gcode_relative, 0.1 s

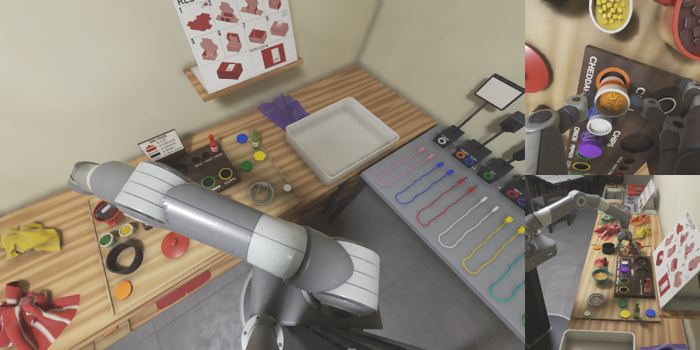R 326 654 99, 9 -8 -99, 65 76 0, 46, tips 0 -37 176, 30 101 173, 0 33 178, -30 100 173. Base. Camera 7 160 922, 51 2 -86, 4 -100 0

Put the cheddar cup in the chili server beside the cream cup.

G91 G1 X-0.2 Y0.4 Z-0.1 A0.0 B0.0 C-0.2 S31.5
